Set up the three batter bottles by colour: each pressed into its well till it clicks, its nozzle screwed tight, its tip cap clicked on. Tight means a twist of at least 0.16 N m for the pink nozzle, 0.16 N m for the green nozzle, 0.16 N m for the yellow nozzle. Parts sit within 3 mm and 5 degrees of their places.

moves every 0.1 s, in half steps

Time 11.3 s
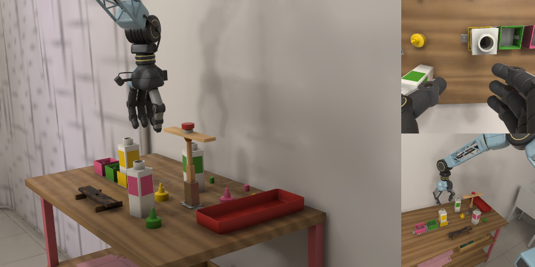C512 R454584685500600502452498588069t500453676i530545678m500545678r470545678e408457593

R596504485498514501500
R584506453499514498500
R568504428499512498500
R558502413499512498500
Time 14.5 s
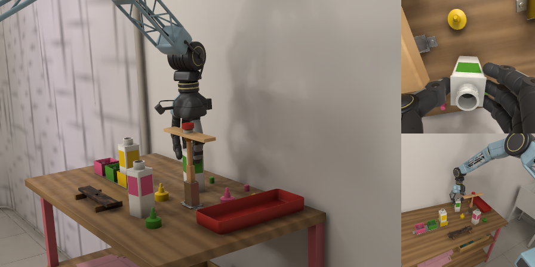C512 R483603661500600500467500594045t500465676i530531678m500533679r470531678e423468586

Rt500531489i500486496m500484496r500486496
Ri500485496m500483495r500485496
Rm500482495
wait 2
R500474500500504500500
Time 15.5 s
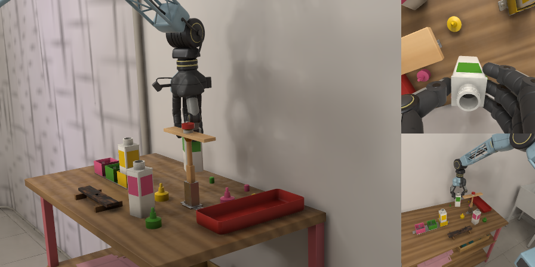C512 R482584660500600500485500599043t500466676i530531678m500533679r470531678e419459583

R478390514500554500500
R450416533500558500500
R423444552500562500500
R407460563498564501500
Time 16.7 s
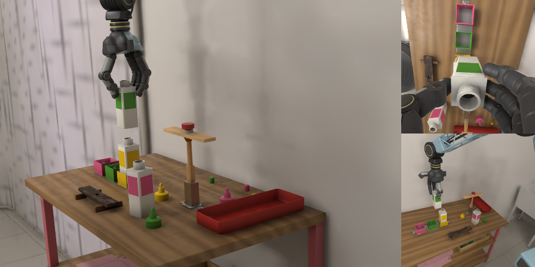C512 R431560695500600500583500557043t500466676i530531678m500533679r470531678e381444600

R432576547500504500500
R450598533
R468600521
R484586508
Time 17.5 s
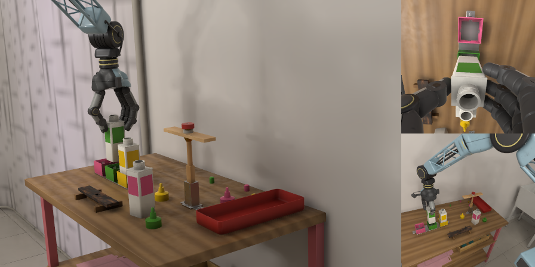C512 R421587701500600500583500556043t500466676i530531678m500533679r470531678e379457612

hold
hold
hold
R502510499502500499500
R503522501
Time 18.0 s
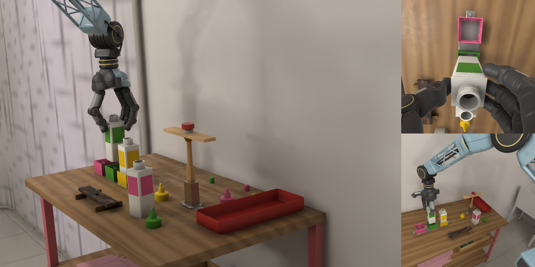C512 R421587701500600500583500556043t500466676i530531678m500533679r470531678e379457612

R502528499502500499500
R502524499
R500524500
R500530500
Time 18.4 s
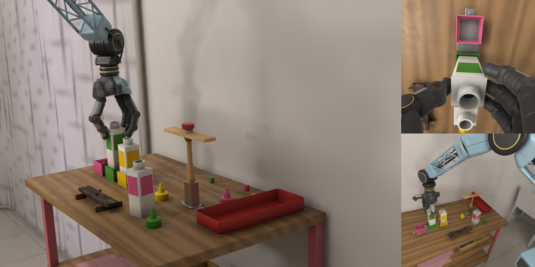C512 R421593701501600501583499556043t500466676i530531678m500533679r470531678e379459614

R500536500
R499534498
R500528500
R500522500
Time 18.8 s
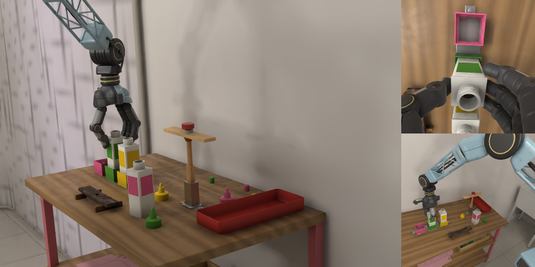C512 R421600701500600501583499556043t500466676i530531678m500533679r470531678e380463616

R499520498
R499518498
R499520498
R499526498
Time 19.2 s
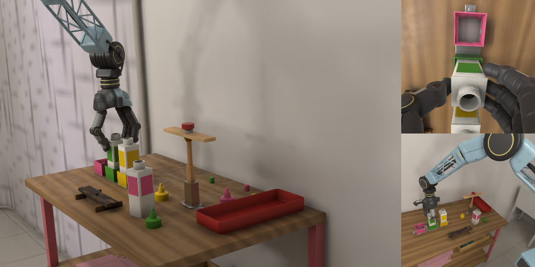C512 R421602701501600501583499556043t500466675i530531678m500533678r470531678e381464616

hold
hold
hold
R502516499
R500508500t500522493i500488497m500487497r500488497
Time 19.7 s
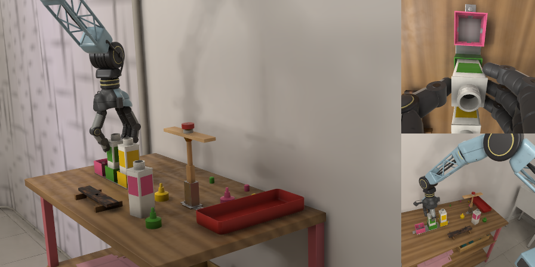C512 R421602701501600501583499556043t500466675i530531678m500533678r470531678e381464616

R500504500t500508498i500496499m500495499r500496499
R500500500t500499500i500501500m500501500r500501500
R500498500
Ri500501500m500501500r500501500
R500498500t500500499i500501500m500501500r500501500
R500496500t500498500i500503500m500503500r500503500
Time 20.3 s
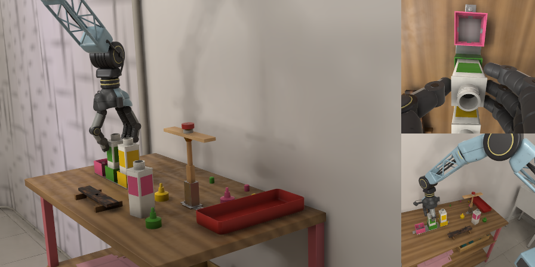C512 R421602701501600501583499556048t500463675i530533678m500535678r470534678e381464616

Rt500494500i500509500m500506500r500508500
Rt500489501i500511500m500508500r500511500
R502500499t500491501i500508500r500508500
Rt500495501r500504500
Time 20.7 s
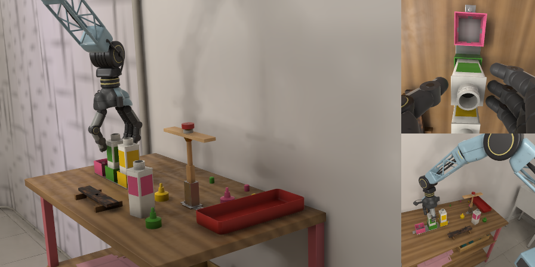C512 R421602701501600501583499556064t500455676i530543678m500543678r470543678e381464616

Rt500499500
hold
R499484498
R499458498
R506436481t500498500i500502500m500502500r500502500
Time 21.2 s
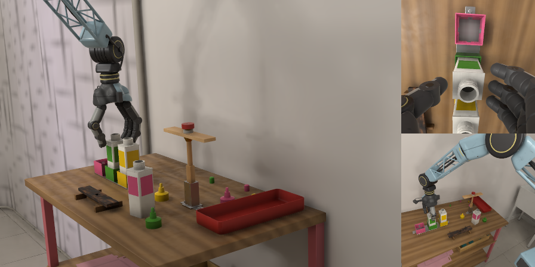C512 R421596701501600501583499556065t500455676i530543678m500543678r470543678e380461615

R515430451500498500500
R525438423500496500500
R530452407498494501500
R533466399498492501500t500499500
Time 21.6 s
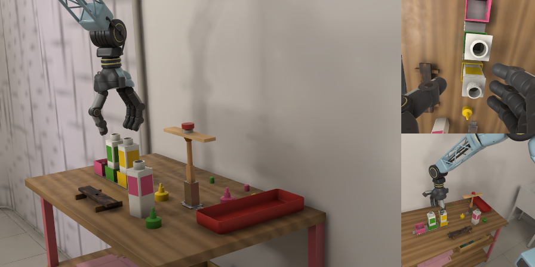C512 R427585685501600501581499558068t500453676i530545678m500545678r470545678e381448604

R533470396498492501500
R533468395498492501500
R532468397498492501500
R532470397498492501500
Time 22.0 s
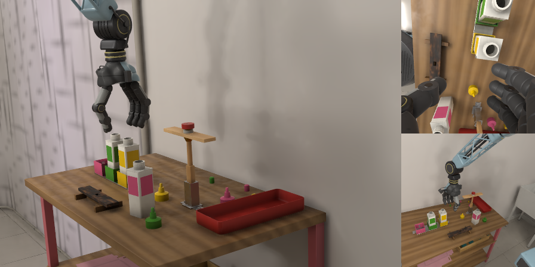C512 R433578663501600502577498563069t500453676i530545678m500545678r470545678e383436590

R533468396498492501500
R533468396498492501500
R533468396496492502500
R533480399496492502500
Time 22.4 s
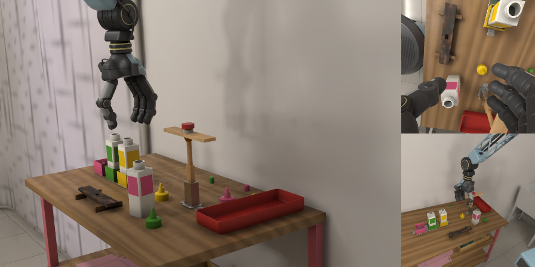C512 R441572641500600501573499568069t500453676i530545678m500545678r470545678e385427575

R533498399498492501500
R531526404498492501500
R528552413497494499500
R523564427497496499500
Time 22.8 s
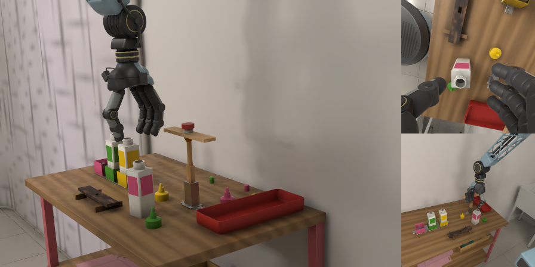C512 R447579622500600500570500571069t500453676i530545678m500545678r470545678e389424567

R518558441498496501500
R514538459
R508518480
R501504497
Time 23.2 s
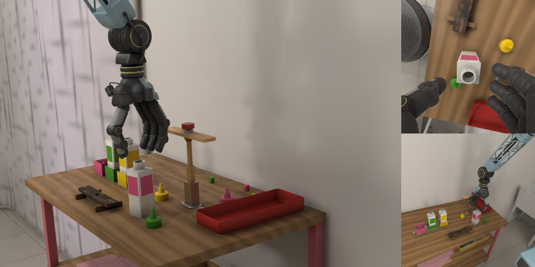C512 R449585615499600500569500572069t500453676i530545678m500545678r470545678e395427566

hold
hold
R500514500
R500528500
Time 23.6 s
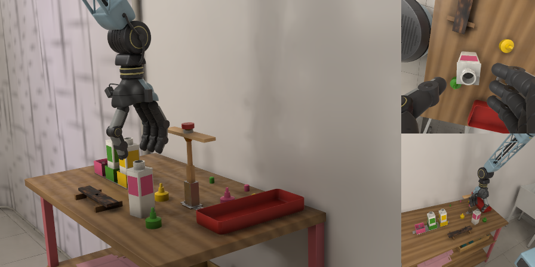C512 R449587615500600500569500572069t500453676i530545678m500545678r470545678e395427567

R500540500500502500500
R502546499
R500548500
R500548500t500502500i500498500m500498500r500498500
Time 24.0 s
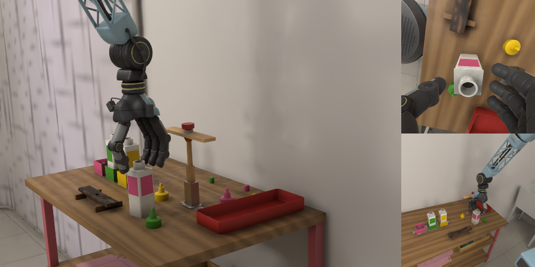C512 R449597615500600500570501572069t500453676i530545678m500545678r470545678e399432570

R500538500t500503500
R500528500t500512498i500494499m500494499r500494499
R500518500t500502500i500499500m500499500r500499500
R500512500
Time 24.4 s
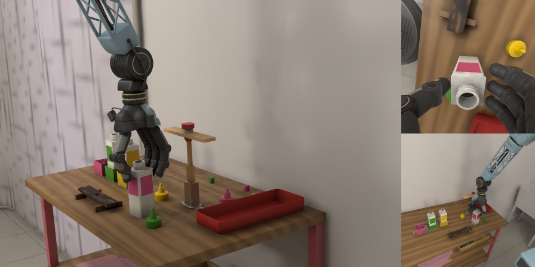C512 R449602615500600500570500572059t500459675i530542678m500542678r470542678e402436573

Ri500501500m500501500
hold
Rt500502500i500498500m500498500r500498500
Rt500506500i500495500m500495500r500495500
Rt500509500i500491500m500491500r500491500
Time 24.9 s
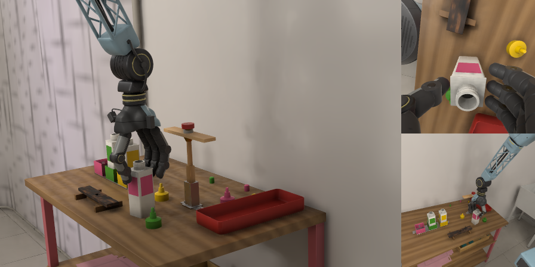C512 R449603615500600500570500572057t500459676i530539678m500539678r470540678e403436573

Rt500511500i500489500m500489500r500489500
Rt500512500i500488500m500488500r500488500
Rt500505500i500488500m500497500r500488500
Rt500506498i500499499m500497499r500498499
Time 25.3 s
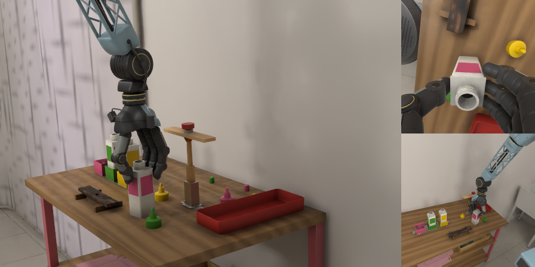C512 R449603615500600500570500572046t500463677i530530679m500533679r470531679e403436573

Rt500518494i500495497m500492497r500494497
Rt500529490i500490496m500487496r500489496
Rt500531489i500486496m500484496r500485496
Rm500483496
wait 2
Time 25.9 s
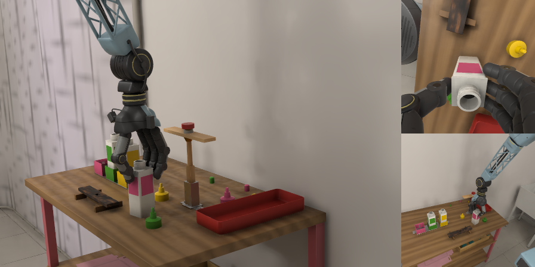C512 R449603615500600500570500572043t500467676i530531678m500534678r470532678e403436573

R500472500
R499444503
R492420515500502500500e452458482
R485416535
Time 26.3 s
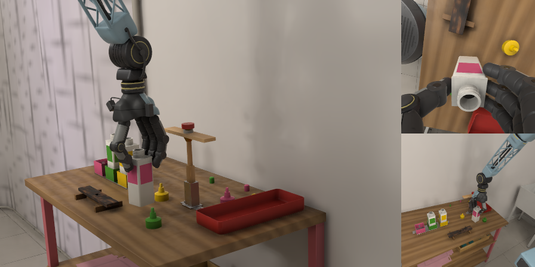C512 R449593616500600500570500571043t500467676i530531678m500534678r470532678e398431570

R476426562500502500500
R470442579500504500500
R467452588500504500500
R467454592500504500500
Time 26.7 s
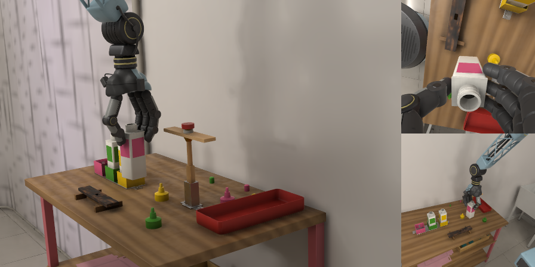C512 R443580632500600500572500570043t500467676i530531678m500534678r470532678e388427573

R464452591500504500500
R464452591500504500500
R464454591500504500500
R465454588500506500500
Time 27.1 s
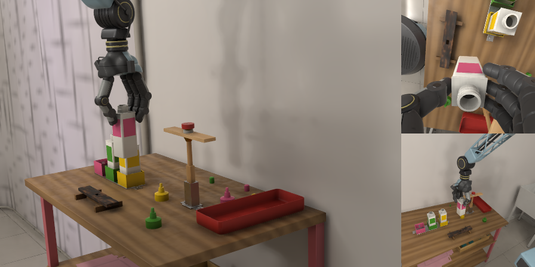C512 R435570651500600500574500568043t500467676i530531678m500534678r470532678e382427579

R466456590502506499500
R464458591502504499500
R462468595500504500500
R461476597500506500500
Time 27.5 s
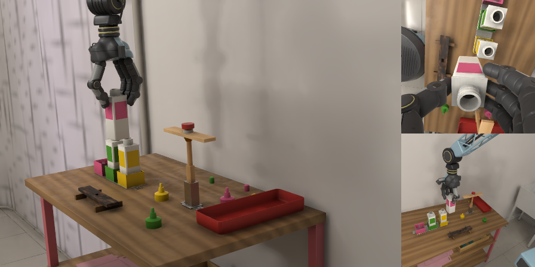C512 R428561670500600499576500565043t500467676i530531678m500534678r470532678e377430586

R462484599
R462486599503504501500
R462486599503506501500
R462486599500506500500
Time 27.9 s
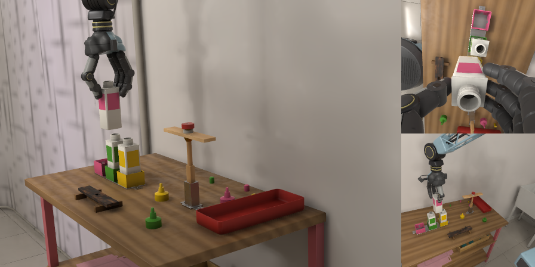C512 R420558691500600500579500562043t500467676i530531678m500534678r470532678e374438597

R462486599500504500500
R462490599502504499500
R463498597502504499500
R464516587502504499500
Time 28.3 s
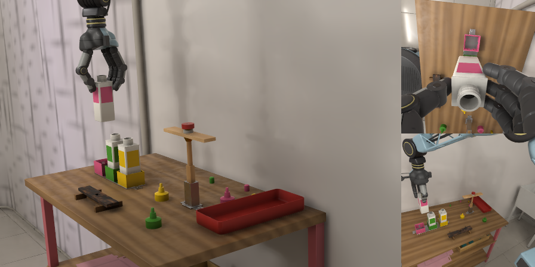C512 R412556712500600499581500559043t500467676i530531678m500534678r470532678e372450610

R476554558503504501500
R492588523503504501500
R501604502
R501604497502502499500
